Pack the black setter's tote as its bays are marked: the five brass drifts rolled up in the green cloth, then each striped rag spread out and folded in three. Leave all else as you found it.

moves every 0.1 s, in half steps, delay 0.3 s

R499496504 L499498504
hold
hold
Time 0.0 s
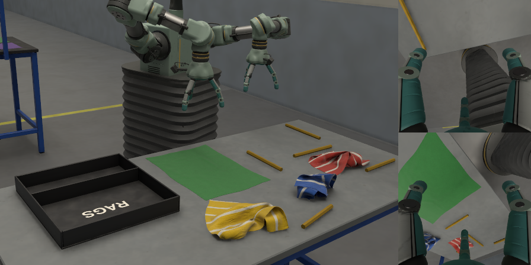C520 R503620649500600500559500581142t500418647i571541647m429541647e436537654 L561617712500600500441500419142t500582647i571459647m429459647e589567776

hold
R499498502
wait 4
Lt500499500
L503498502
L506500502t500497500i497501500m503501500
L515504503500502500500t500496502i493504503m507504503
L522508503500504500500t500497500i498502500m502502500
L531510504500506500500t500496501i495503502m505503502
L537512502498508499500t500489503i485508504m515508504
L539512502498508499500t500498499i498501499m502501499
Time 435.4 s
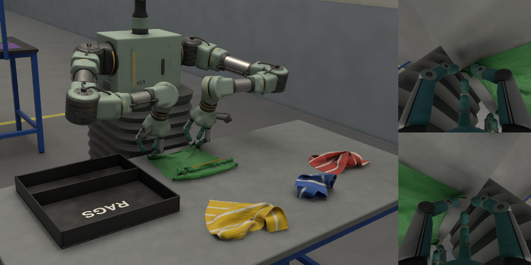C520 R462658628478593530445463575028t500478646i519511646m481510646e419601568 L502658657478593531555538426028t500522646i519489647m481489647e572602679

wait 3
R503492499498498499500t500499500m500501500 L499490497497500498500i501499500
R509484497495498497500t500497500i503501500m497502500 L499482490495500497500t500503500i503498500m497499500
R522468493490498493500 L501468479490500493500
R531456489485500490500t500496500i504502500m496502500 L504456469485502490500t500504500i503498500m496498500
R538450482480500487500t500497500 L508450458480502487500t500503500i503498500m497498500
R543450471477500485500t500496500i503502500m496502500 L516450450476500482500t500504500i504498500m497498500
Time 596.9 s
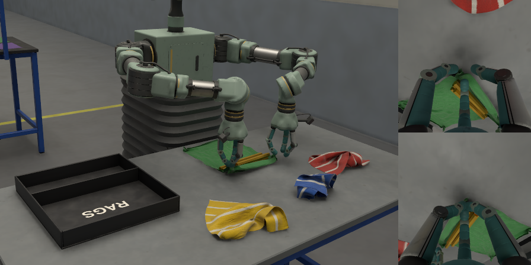C520 R530653595500600501441499581000t500497647i503506647m493503643e459587591 L578656632500600500559500419031t500524646i520488647m480488647e603588697

R496492502
Lt500501500
hold
L499498502
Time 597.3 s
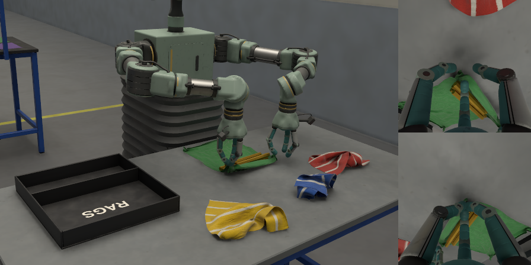C520 R529652595500600500441500581000t500497647i503506647m493503643e459586591 L579656632500600500559500419036t500526646i523487647m477487647e603588698

hold
hold
hold
hold
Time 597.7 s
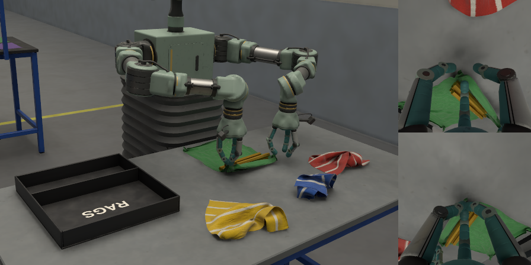C520 R529652595500600500441500581000t500497647i503506647m493503643e458586591 L579656632500600500559500419037t500527646i523487647m477487647e603588698

hold
hold
hold
hold
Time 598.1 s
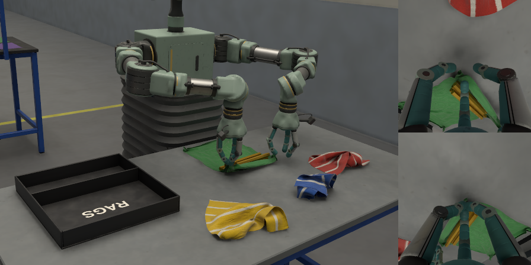C520 R529652595500600500441500581000t500497647i503506647m493503643e458586591 L579656632500600500559500419037t500527646i523487647m477487647e603588698

hold
hold
hold
hold
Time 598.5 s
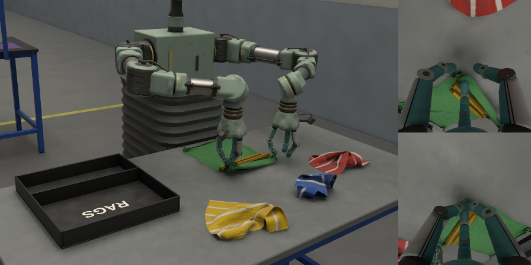C520 R529652595500600500441500581000t500497647i503506647m493503643e458586591 L579656632500600500559500419037t500527646i523487647m477487647e603588698

hold
hold
hold
hold
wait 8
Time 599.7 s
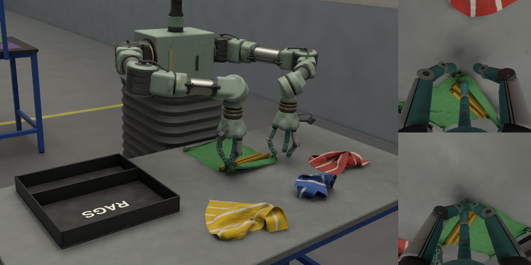C520 R529652595500600500441500581000t500497647i503506647m493503643e458586591 L579656632500600500559500419037t500527646i523487647m477487647e603588698

hold
hold
hold
hold
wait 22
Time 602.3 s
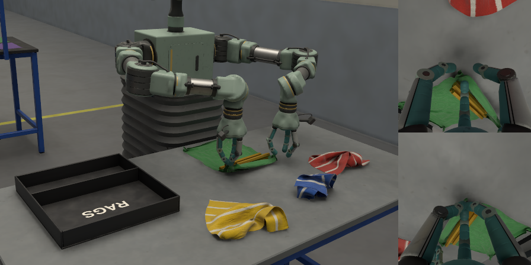C520 R529652595500600500441500581000t500497647i503506647m493503643e458586591 L579656632500600500559500419037t500527646i523487647m477487647e603588698

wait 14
R500498500
R498500499
R498502496
R500504493
R499506490
R500508488
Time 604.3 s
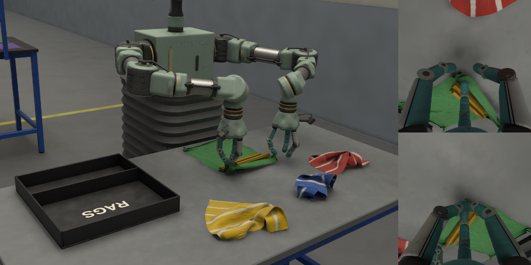C520 R529652594500600500441500581000t500497647i503506647m493503643e459586591 L579656632500600500559500419037t500527646i523487647m477487647e603588698

R500510486
R500510486499500502500
R500512488
R500512488
